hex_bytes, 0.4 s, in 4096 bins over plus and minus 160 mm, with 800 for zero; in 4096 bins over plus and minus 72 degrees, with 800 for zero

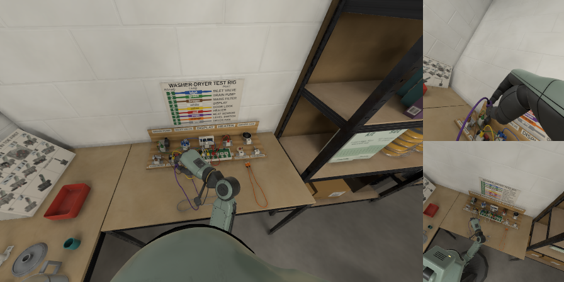R -150 535 369, -61 69 38, -43 -70 57, 1, tips 20 41 149, 22 70 151, 8 54 75, -13 51 67. Base. Head -17 46. Camera 1627, 0 72 70, 100 0 0

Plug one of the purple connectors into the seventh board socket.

84D91A5DC772A2CACAFFF800800800800800800800800800800800800800800800800800
